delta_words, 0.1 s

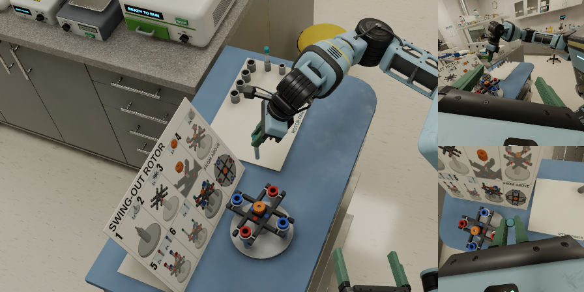R -35 1163 857, -49 87 1, 4 1 100, 16. L 171 1070 482, -10 7 99, 93 37 7, 110. Base. Camera 2296, -9 81 58, 99 11 0

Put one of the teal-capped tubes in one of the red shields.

R left 10 up 6 near 54 ccw 6 close 6 L right 0 B500500500
